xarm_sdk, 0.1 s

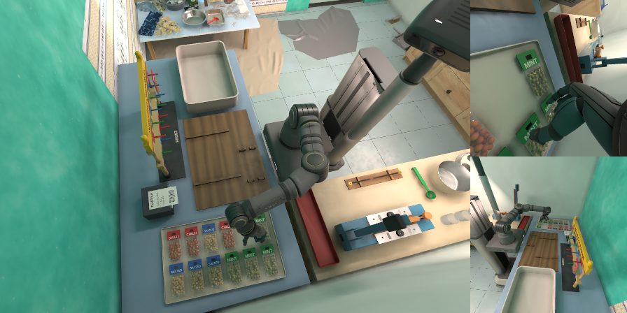R 368 416 55, 23 43 -87, -97 5 -23, 38, tips 13 4 104, 12 73 105, 5 36 62. Base. Camera 489 485 1001, -13 -42 -90, -97 23 3
arm.set_servo_cartesian([367.7, 415.6, 55.2, -165.3, 25.5, -86.7])
arm.set_gripper_position(399)
arm.move_thumb(12.5, 4.4, 104.2)
arm.move_index(12.1, 73.4, 104.9)
arm.move_middle(5.4, 36.5, 62.0)
base.move(0.0, 0.0, 0.0)

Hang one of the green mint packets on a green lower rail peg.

arm.set_servo_cartesian([335.9, 476.6, 45.5, -176.6, 29.0, -90.9])
arm.set_gripper_position(396)
arm.move_thumb(12.5, 4.3, 104.2)
arm.move_index(12.1, 73.2, 105.0)
arm.move_middle(5.5, 36.5, 61.8)
